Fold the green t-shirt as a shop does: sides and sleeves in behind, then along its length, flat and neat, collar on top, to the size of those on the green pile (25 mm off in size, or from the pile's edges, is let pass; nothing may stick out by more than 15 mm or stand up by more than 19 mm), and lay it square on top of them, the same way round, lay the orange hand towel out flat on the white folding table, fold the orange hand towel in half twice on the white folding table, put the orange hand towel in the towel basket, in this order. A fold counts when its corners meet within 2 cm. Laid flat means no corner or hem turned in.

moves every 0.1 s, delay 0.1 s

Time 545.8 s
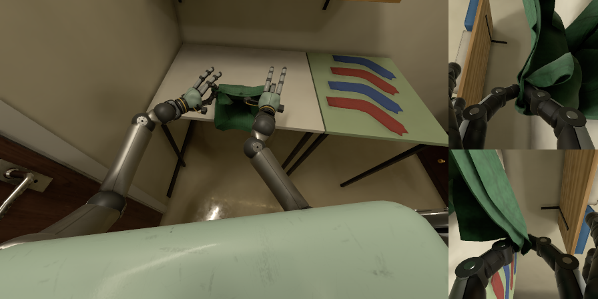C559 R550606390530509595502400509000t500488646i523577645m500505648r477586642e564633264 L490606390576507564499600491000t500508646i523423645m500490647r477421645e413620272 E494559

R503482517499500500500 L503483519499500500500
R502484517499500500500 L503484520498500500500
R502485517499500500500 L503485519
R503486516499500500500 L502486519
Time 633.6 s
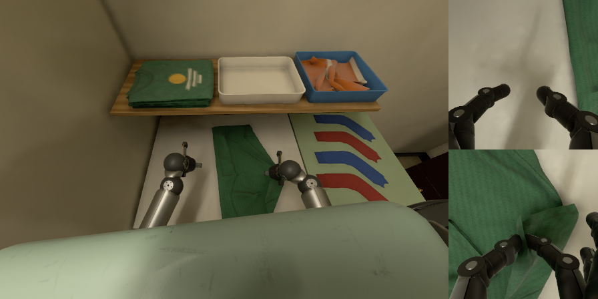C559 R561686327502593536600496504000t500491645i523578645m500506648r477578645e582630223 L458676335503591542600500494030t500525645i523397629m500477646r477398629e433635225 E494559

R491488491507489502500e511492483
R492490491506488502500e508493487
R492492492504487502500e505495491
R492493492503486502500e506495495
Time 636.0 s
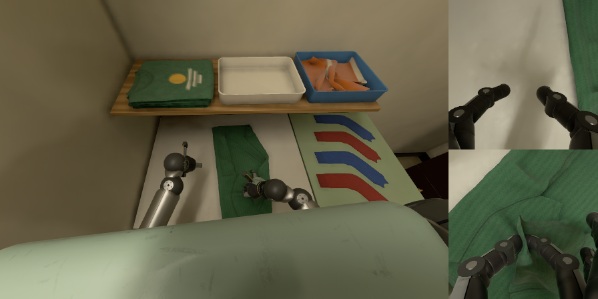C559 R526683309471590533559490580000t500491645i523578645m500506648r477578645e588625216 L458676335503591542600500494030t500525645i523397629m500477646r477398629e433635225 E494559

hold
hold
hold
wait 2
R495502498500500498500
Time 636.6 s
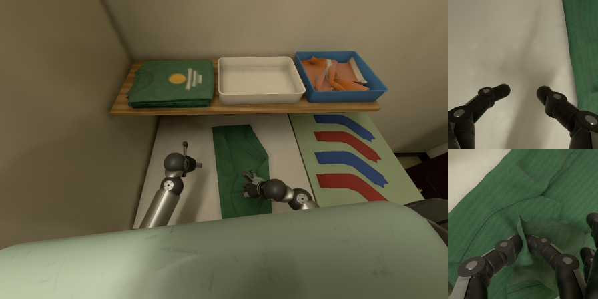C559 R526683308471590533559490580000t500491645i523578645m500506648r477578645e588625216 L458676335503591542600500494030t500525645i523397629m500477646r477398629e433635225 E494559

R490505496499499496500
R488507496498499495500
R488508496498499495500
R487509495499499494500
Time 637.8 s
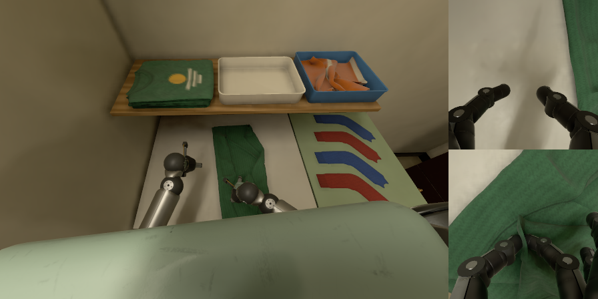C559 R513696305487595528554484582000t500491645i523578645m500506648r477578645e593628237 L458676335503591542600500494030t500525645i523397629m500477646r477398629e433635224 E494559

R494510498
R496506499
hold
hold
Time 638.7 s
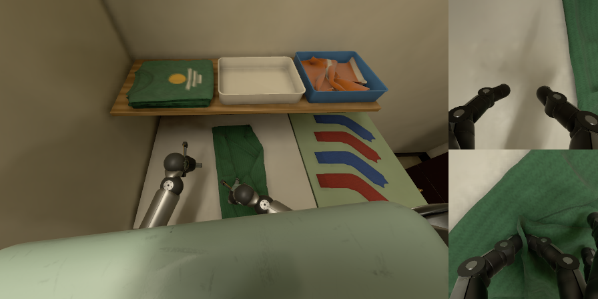C559 R511702304487595527554485582000t500491645i523583642m500507648r477584643e591629239 L458676335503591542600500494030t500525645i523397629m500477646r477398629e433635225 E494559

Rt500478500i500513491m500522499r500513491
Rt500484501i500508494m500518501r500511492
Rt500493500i500506495m500507500r500508494
R500498500t500499500m500501500
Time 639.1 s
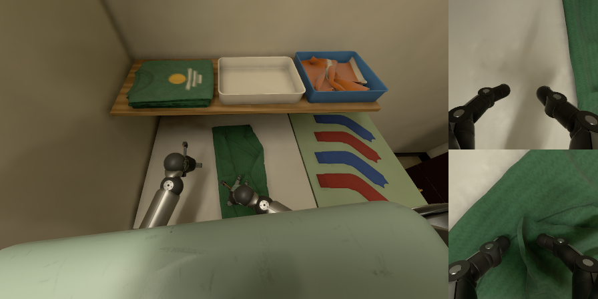C559 R511703304487595527554485582037t500472645i523599632m500527646r477600632e591629239 L458676335503591542600500494030t500525645i523397629m500477646r477398629e433635225 E494559

R500496500m500499500
R501492500
R503485502m500499500
R504480504
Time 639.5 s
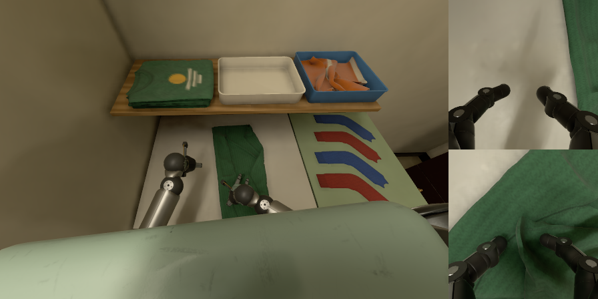C559 R511700305487595527555485582037t500472645i523602629m500527646r477603629e591629237 L458676335503591542600500494030t500525645i523397629m500477646r477398629e433635224 E494559

R505479506
R506480507
R507483508500501499500
R507488509500502500500
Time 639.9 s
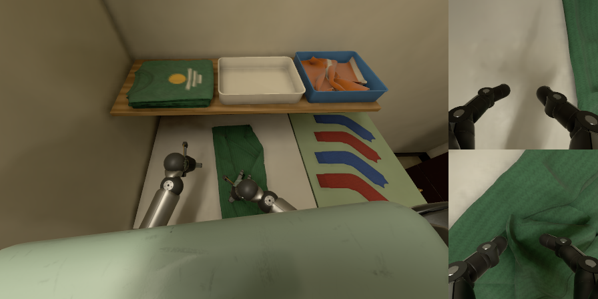C559 R514691308487595527555485582037t500472645i523602629m500526646r477603629e588630232 L458676335503591542600500494030t500525645i523397629m500477646r477398629e433635225 E494559

R509492512501504500500
R510494513501507501500
R512494516501509501500
R512495518501510501500
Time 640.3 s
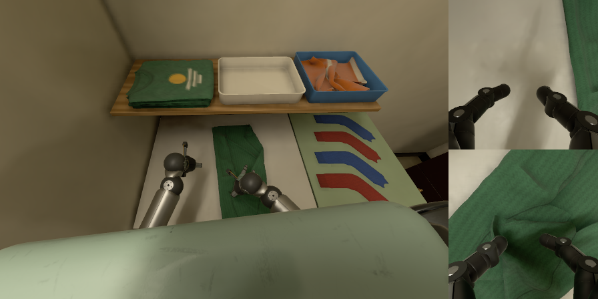C559 R518688313488595528561485578037t500472645i523602629m500526646r477603629e583631230 L458676335503591542600500494030t500525645i523397629m500477646r477398629e433635225 E494559

R514496522502510500500
R515496524502510501500
R516496525502510501500
R516497525501511501500
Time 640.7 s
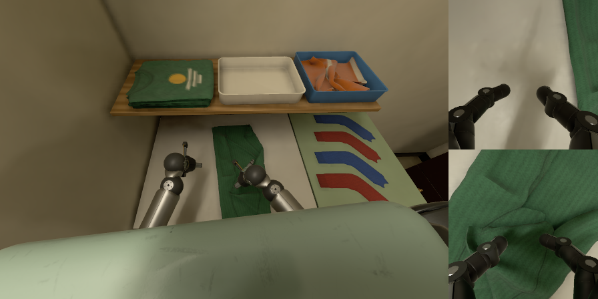C559 R523687322491594532571484569037t500472645i523602629m500526646r477603629e581632231 L458676335503591542600500494030t500525645i523397629m500477646r477398629e433635225 E494559

R516497527501511501500
R515497527502510501500
R515498526502510501500
R514498526502510501500e500502519
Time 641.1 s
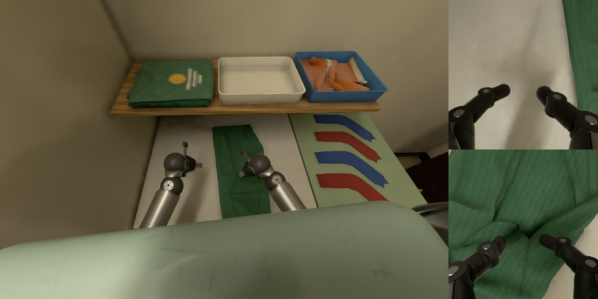C559 R530686334494594534581484556037t500472645i523602629m500526646r477603629e575633235 L458676335503591542600500494030t500525645i523397629m500477646r477398629e433635225 E494559

R512499524502510500500e502501520
R512500523501509500500e500501518
R510501521501509501500
R510500521502509501500
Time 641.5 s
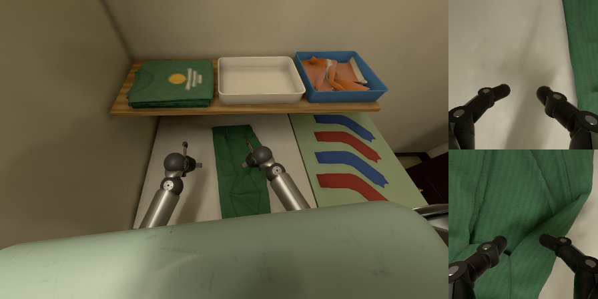C559 R536686346499593537589484542037t500472645i523602629m500526646r477603629e574634244 L458675335503591542600500494030t500525645i523397629m500477646r477398629e433635224 E494559

R509501520502509501500
R508502520501508501500
R507503519501507501500
R507502519501508500500
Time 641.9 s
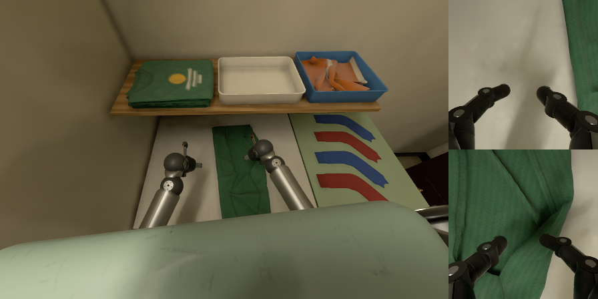C559 R540687356502592538594485530037t500472645i523602629m500526646r477603629e572634251 L458675335503591542600500494030t500525645i523397629m500477646r477398629e433635224 E494559

R507502518501507500500
R507502516502506501500
R504502509501504501500
hold
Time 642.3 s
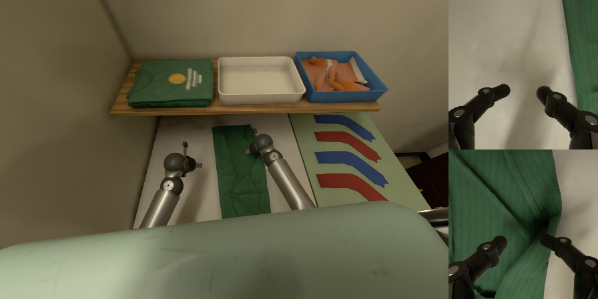C559 R543688363505592539597486521037t500472645i523602629m500526646r477603629e572634255 L458676334503591542600500494030t500525645i523397629m500477646r477398629e433635224 E494559

hold
hold
R500498499
Re502503502 Le500503501
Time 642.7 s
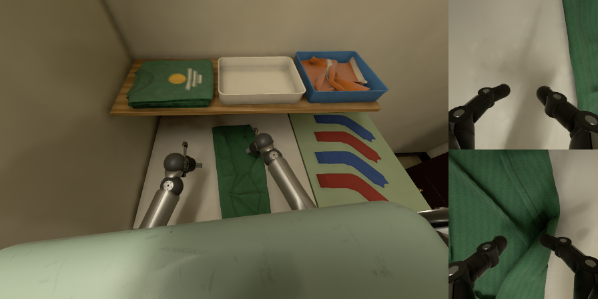C559 R543688364505592539597486520037t500472645i523602629m500526646r477603629e572634256 L458675334503591542600500494030t500525645i523397629m500477646r477398629e433635224 E494559

Re501507502 Le499507502
Re500510501 L500498499e497510503
Re498513501 Le497513505
Re498516501 Le495516506
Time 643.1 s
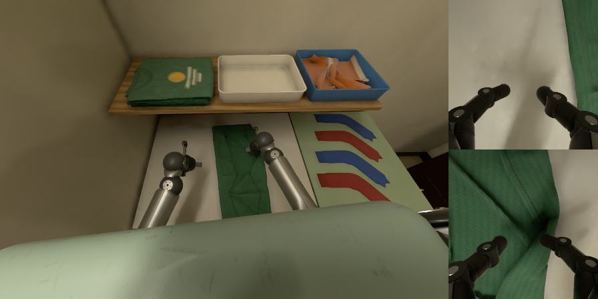C559 R543685364505592539597486520037t500472645i523602629m500526646r477603629e572635256 L458672334503591542600500494030t500525645i523397629m500477646r477398629e432636225 E494559

R499498499e497518502 Le494517506
Re497519502 L499499500e494519507
Re497520503 Le496520509
Re496521503 Le496521509
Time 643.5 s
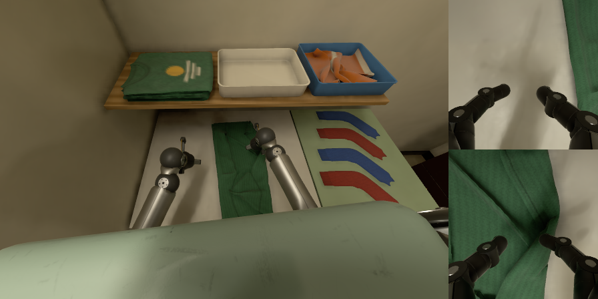C559 R543678363505592539597486520037t500472645i523602629m500526646r477603629e571634256 L458665335503591542600500494030t500525645i523397629m500477646r477398629e429635227 E494559

R500499500e496521503 Le496520510
Re495521504 Le496520510
Re496519504 Le497519510
Re497518505 Le498518510
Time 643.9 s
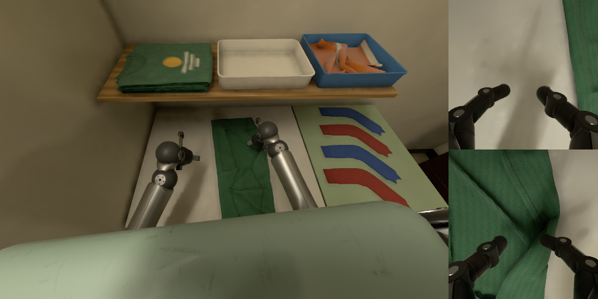C559 R543668364505592539597486520037t500472645i523602629m500526646r477603629e569635258 L458655335503591542600500494030t500525645i523397629m500477646r477398629e426636232 E494559

R500499499e498515505 L500500499e499515508
R500500499e498512504 Le499512507
Re498509503 Le500509506
L500500499
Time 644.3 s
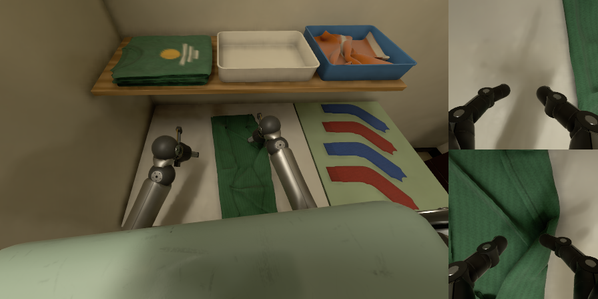C559 R543662364505592539597486520037t500472645i523602629m500526646r477603629e568634259 L458649334503591542600500494030t500525645i523397629m500477646r477398629e425635235 E494559

R500500499e499503502 Le501504502
Re499502501
hold
hold
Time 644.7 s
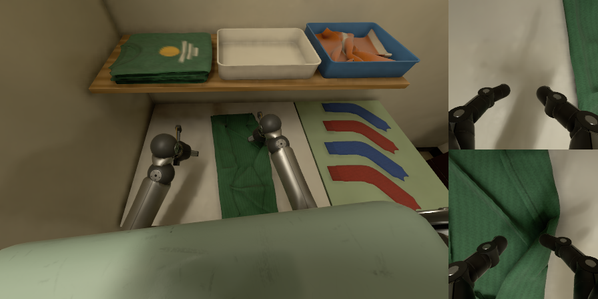C559 R543661364505592539597486520037t500472645i523602629m500526646r477603629e568634259 L458648334503591542600500494030t500525645i523397629m500477646r477398629e425634235 E494559

hold
R500500505501501500500t500502500m500498500 L502501507502499500500t500502500m500498500
R500500511502502501500t500503499m500496499 L503503515504498501500
R501500514502502501500t500510497i500496503m500485496r500497502 L503504519505497501500
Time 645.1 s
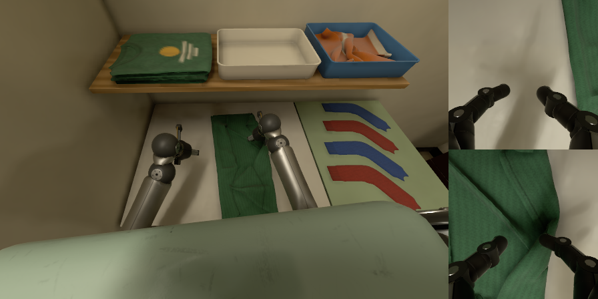C559 R543661365506591540597486519035t500473645i523602629m500526646r477603629e568634260 L458648337502590544600500495032t500525645i523397629m500476646r477398629e425634236 E494559

R501500515502502501500t500501500i500501500m500499500r500499500 L503504520506497501500
R501500515503502501500t500506499i500498502m500492498r500499501 L504504521506497501500
R500500515503502502500t500497502i500502499m500506503r500502498 L504504522506497501500
R501501516503502502500m500505502 L505504524506497501500
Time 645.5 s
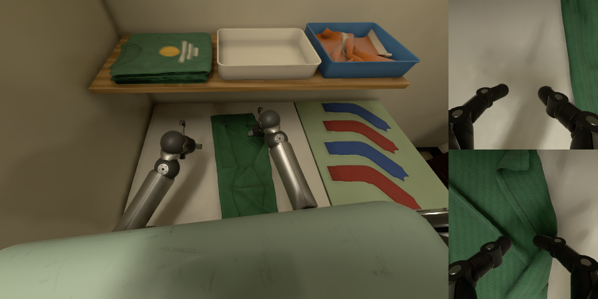C559 R544661372505590543598487515023t500478644i523601630m500518645r477602630e568633264 L460650346498586551600502499034t500527645i523397629m500475646r477398629e421633243 E494559

R501500518503502502500 L505505525507497501500
R501500519503502501500 L505505526507497502500
R501501519503502501500t500499500r500502498 L505505526507496502500
R501500520503502502500r500502498 L505505527507496501500
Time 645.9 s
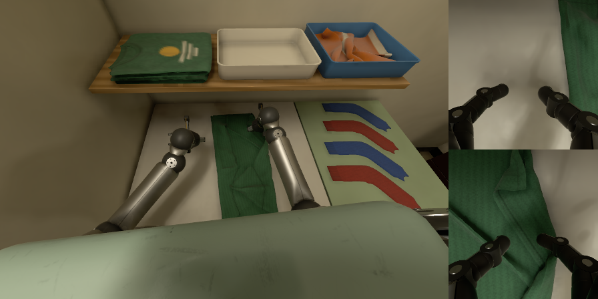C559 R544662382504588547599489511031t500475645i523603629m500524647r477598633e565631270 L462653360492580559600505506034t500527645i523397629m500475646r477398629e415628255 E494559

R501500519503502502500 L505505526507497501500
R501500518503502502500r500502498 L506505526507497501500
R501500517503502501500e501495513 L505505526507497501500
R500500517503502501500r500503498e502495513 L505504524507497501500
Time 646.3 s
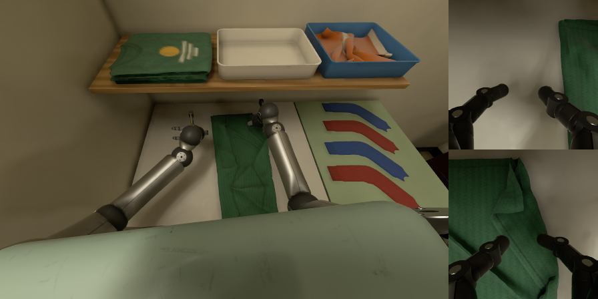C559 R545662389503587549599492508031t500475645i523603629m500524647r477596634e563630273 L464655370488574566599506511034t500527645i523397629m500475646r477398629e414625263 E494559

R501500516503502502500 L504503522506497501500
R500500515503502502500r500504497 L504503521506497501500e507492519
R500499514503502501500r500505496 L504504520506497501500
R501499514503502501500 L503503519505497501500
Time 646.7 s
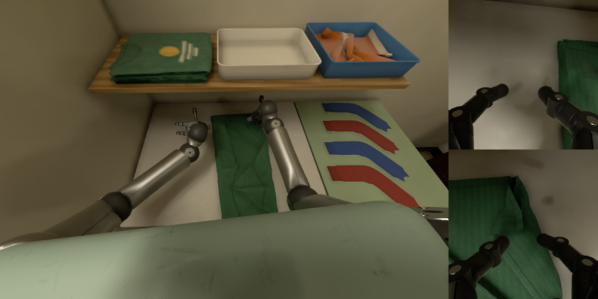C559 R545663396503585553600493505031t500475645i523603629m500524647r477600632e563628278 L465657381484568572598507516034t500527645i523397629m500475646r477398629e417622271 E494559

R501500512502502501500 L504503517504498501500
R500499507 L502501510503499501500
hold
hold
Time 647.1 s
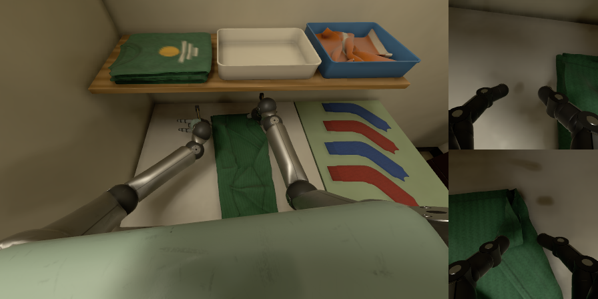C559 R545663401503584554600494503031t500475645i523603629m500524647r477602629e562627281 L466658387481564574598507519034t500527645i523397629m500475646r477398629e420620276 E494559

hold
hold
hold
R500500499
R499499497 L500499497 B501499500
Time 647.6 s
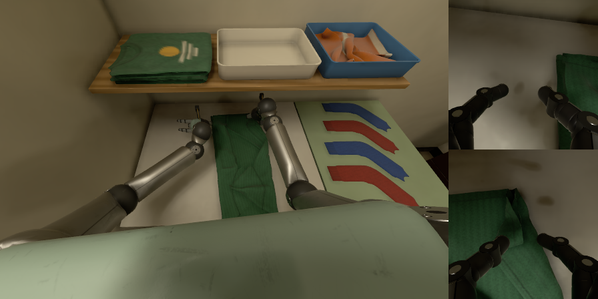C559 R545663401503584555600494503031t500475645i523603629m500524647r477603629e563627282 L466658387481564574598507519034t500527645i523397629m500475646r477398629e420620276 E494559

R498499495 L499499495 B503498500
R498499495 L498499494 B504497500
R498500494 L497500494 B505497500
R497499492 L496500492 B507496500
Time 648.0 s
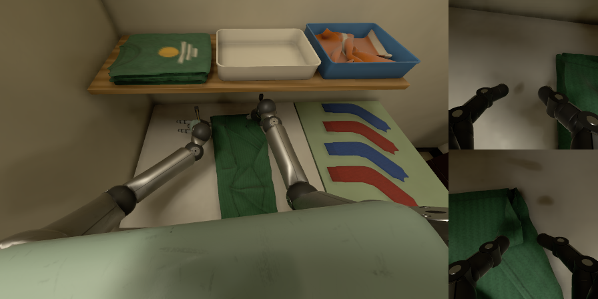C559 R544663399503584555600494503031t500475645i523603629m500524647r477603629e563627280 L466658385481564574598507519034t500527645i523397629m500475646r477398629e419620275 E494559

R495499491 L495499491 B508495500
R494499490 L494499490 B509494500
R495499488 L495499489 B510493500
R495499487 L494499487 B512493500
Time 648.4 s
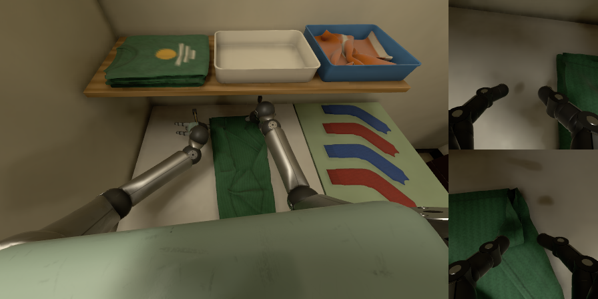C559 R542663396503584555600494503031t500475645i523603629m500524647r477603629e563628277 L464658381481564575598507519034t500527645i523397629m500475646r477398629e416621273 E494559

R494499487 L494499487 B512493500
R493500486 L493499486e488498496 B512492500
R493499486 L493499485e487498496 B513491501
R493498485 L493498484e488498495 B514491501
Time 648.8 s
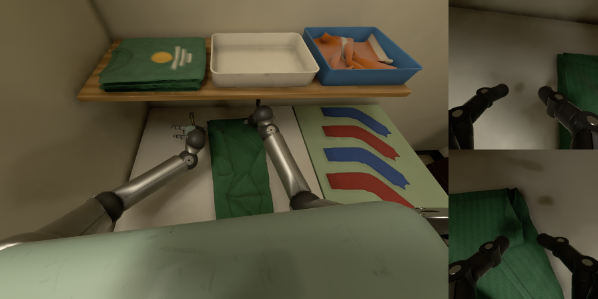C559 R539663389503584555600494503031t500475645i523603629m500524647r477603629e566630273 L461658375481564575598507519034t500527645i523397629m500475646r477398629e410620271 E494559

R493500485 L493500485 B514491500
R493500485 L492500485 B514491500
R493499484 L493499485 B514491500
R493499484 L493499485 B514491500
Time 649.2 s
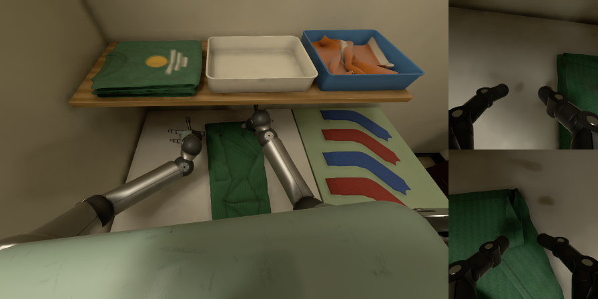C559 R536663383503584555600494503031t500475645i523603629m500524647r477603629e568631269 L457658369481564574598507519034t500527645i523397629m500475646r477398629e405619267 E494559

R493499485 L493499485 B513492500
R493499486 L493499486 B513492500
R493499487 L493499486 B512492500
R494499488 L494499487 B511492500
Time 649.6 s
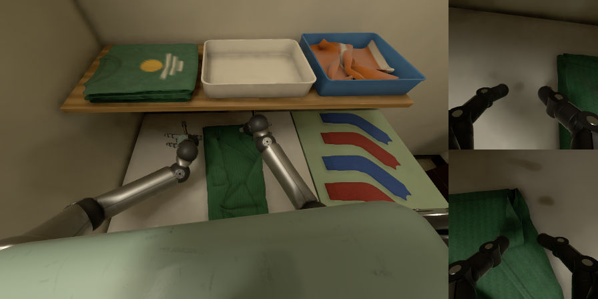C559 R533663377503584555600494503031t500475645i523603629m500524647r477603629e571632267 L454658363481564574598507519034t500527645i523397629m500475646r477398629e400617265 E494559

R494500488 L495499487 B511493500
R495499488 L495499489e492495499 B510494500
R495499490 L496500490 B509495500
R496499491 L496499491 B507495500
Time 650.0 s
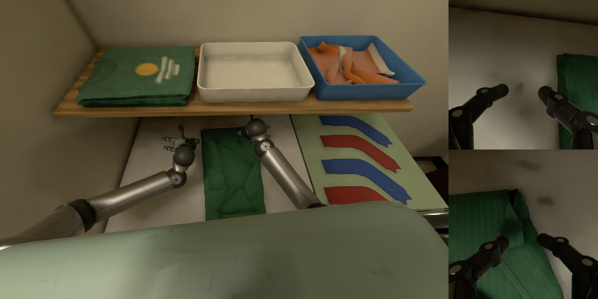C559 R531663373503584555600494503031t500475645i523603629m500524647r477603629e573631265 L452658359481564574598507519034t500527645i523397629m500475646r477398629e396616264 E494559

R497499492 L497499492 B506496500
R498499494 L498498494 B505497500
R498499496 L499499495 B504497500
R498499498 L499499497
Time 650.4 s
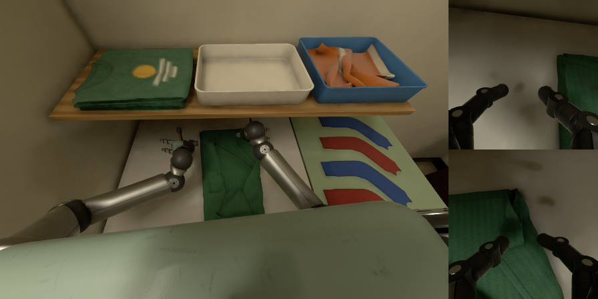C559 R529663370503584554600494503031t500475645i523603629m500524647r477603629e576631265 L451658356481564574598507519034t500527645i523397629m500475646r477398629e394615264 E494559

B501499500
L500499498
hold
hold
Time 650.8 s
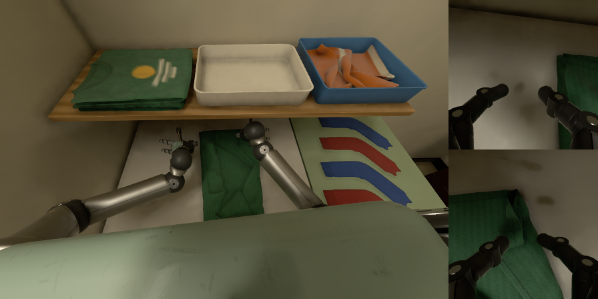C559 R529663370503584554600494503031t500475645i523603629m500524647r477603629e576631265 L451658356481564574598507519034t500527645i523397629m500475646r477398629e394615264 E494559

hold
R499503501499500501500
R497506502498500501500
R495509502497500501500
R496509503497500502500
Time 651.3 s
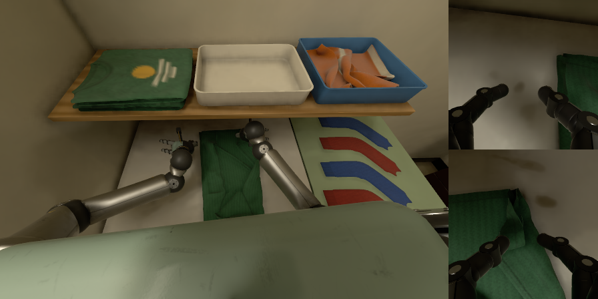C559 R529665371502585553600495503031t500475645i523603629m500524647r477603629e573632265 L451658356481564574598507519034t500527645i523397629m500475646r477398629e394615264 E494559

R497511502497501502500
R497512501497501502500
R498511501497500502500
R499512500498500502500
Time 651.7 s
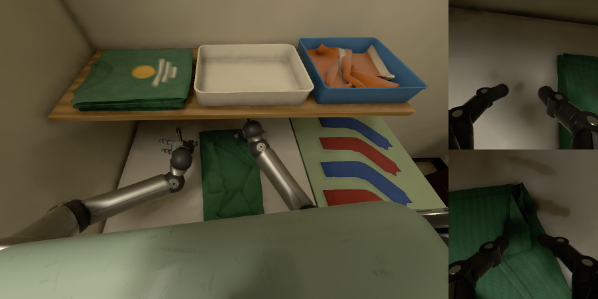C559 R527670372500587549600498502031t500475645i523603629m500524647r477603629e567633264 L451658356481564574598507519034t500527645i523397629m500475646r477398629e394615264 E494559

R500511499499500501500
R501511499
R500510499
R500509499
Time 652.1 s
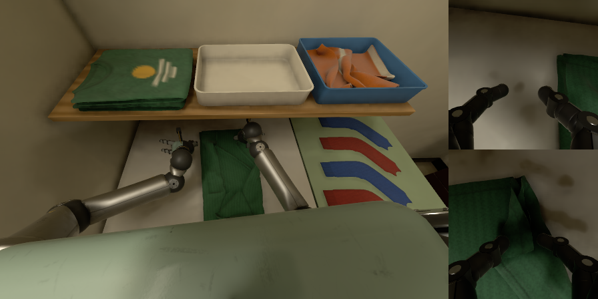C559 R527675372499588547600500502031t500475645i523603629m500524647r477603629e564633263 L451658356481564574598507519034t500527645i523397629m500475646r477398629e394615264 E494559

R500505499
hold
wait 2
R501499499t500502500m500497500
R502499499500500499500t500505500m500495500
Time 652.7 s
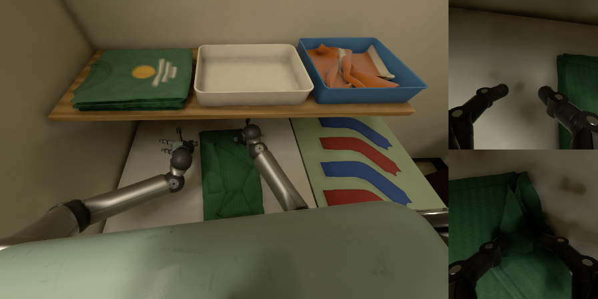C559 R527678372499588547600500502031t500475645i523603629m500524647r477603629e563633263 L451658356481564574598507519034t500527645i523397629m500475646r477398629e394615264 E494559

R502499499500500498500m500495500
R502499499500500498500t500505500m500494500
Rt500505500m500494500
R502499499500500498500t500505500m500494500
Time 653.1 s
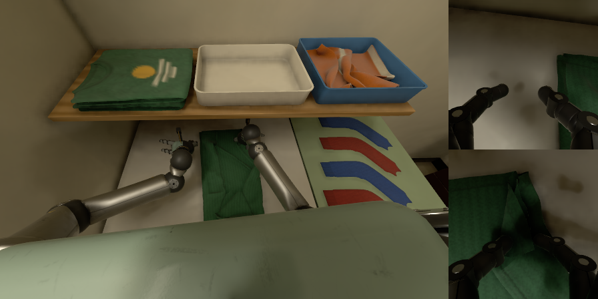C559 R527677372501588547600498502021t500479645i523603629m500518647r477603629e565633264 L451658356481564574598507519034t500527645i523397629m500475646r477398629e394615264 E494559

Rt500505500m500494500
R502499500500500498500t500505500m500494500
Rt500505500m500494500
R502500499500500499500t500505500m500494500
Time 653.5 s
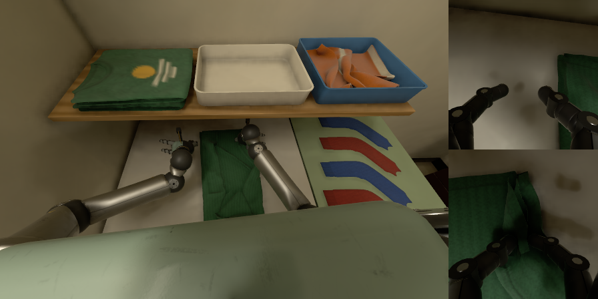C559 R528677372503588547600495503011t500484645i523603629m500512647r477603629e567633265 L451658356481564574598507519034t500527645i523397629m500475646r477398629e394615264 E494559

R502500499500500498500t500506500m500493499
Rt500506500m500493499
R502499499500500498500t500506499m500493499
Rt500506499m500493499
